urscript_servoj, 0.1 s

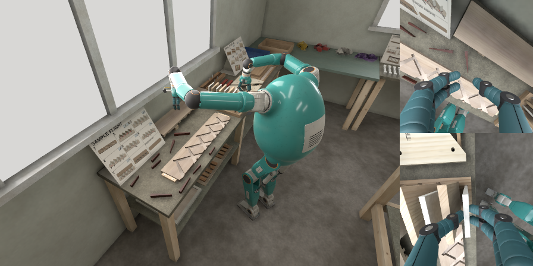R joints 90 48 -68 109 87 -91 -125, 424 -80 181, 1 0 -100, -91 -42 0, 5, tips 0 -11 145, 12 11 146, -12 11 146. L joints 77 91 -59 88 -81 92 -20, 466 474 251, -1 1 -100, 80 -60 -1, 22, tips 0 20 145, 12 -19 146, -12 -19 146. Torso joints 464. Base. Camera -619 1034 1064, 63 -42 -65, -57 -82 -1
servoj([1.5730, 0.8308, -1.1930, 1.8999, 1.5241, -1.5955, -2.1759]) # right
rq_move(246) # right
set_thumb([0.000, -0.011, 0.145]) # right
set_index([0.012, 0.011, 0.146]) # right
set_middle([-0.012, 0.011, 0.146]) # right
servoj([1.3466, 1.5849, -1.0266, 1.5306, -1.4200, 1.6119, -0.3455]) # left
rq_move(211) # left
set_thumb([0.000, 0.020, 0.145]) # left
set_index([0.012, -0.019, 0.146]) # left
set_middle([-0.012, -0.019, 0.146]) # left
set_torso([0.464])
set_base([0.000, 0.000, 0.0000])

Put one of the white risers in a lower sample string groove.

servoj([1.5993, 0.8364, -1.1744, 1.9157, 1.5612, -1.6266, -2.1573]) # right
rq_move(255) # right
set_thumb([0.000, 0.013, 0.132]) # right
set_index([0.012, -0.007, 0.138]) # right
set_middle([-0.012, -0.007, 0.138]) # right
rq_move(210) # left
